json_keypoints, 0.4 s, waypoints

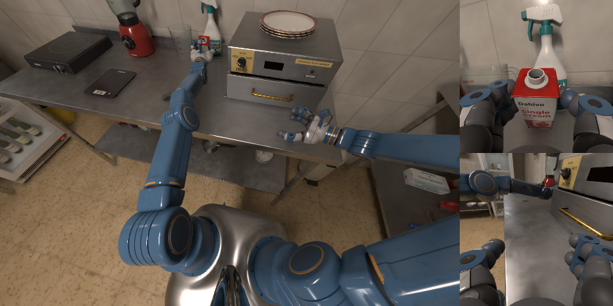R 457 -98 88, 33 92 -21, 94 -34 0, 85, tips 0 -55 116, 15 53 117, -15 53 117. L 867 364 107, 97 20 14, 20 -98 -3, 48, tips 0 37 116, 15 -34 117, -16 -33 117. Camera 48 17 494, 51 13 -85, 25 -97 0
{"right": {"points": [417.3, -208.2, 112.4, 407.9, -79.9, 87.5, 506.9, -115.8, 87.7], "thumb": [0.0, -54.8, 116.1], "index": [15.4, 53.0, 117.2], "middle": [-15.2, 53.1, 117.2]}, "left": {"points": [750.2, 340.0, 90.2, 873.6, 330.5, 106.0, 859.7, 397.0, 107.9], "thumb": [0.0, 36.7, 115.8], "index": [15.4, -34.2, 117.3], "middle": [-15.6, -33.4, 117.1]}}

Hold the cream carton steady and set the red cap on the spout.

{"right": {"points": [415.7, -207.4, 112.7, 407.2, -78.9, 87.8, 506.4, -115.9, 88.0], "thumb": [0.0, -55.9, 115.9], "index": [15.4, 53.4, 117.1], "middle": [-15.2, 53.5, 117.2]}, "left": {"points": [750.3, 339.9, 87.8, 872.0, 338.0, 104.2, 861.2, 389.6, 105.7], "thumb": [0.0, 27.5, 113.3], "index": [15.0, -25.8, 115.1], "middle": [-14.4, -27.4, 115.8]}}
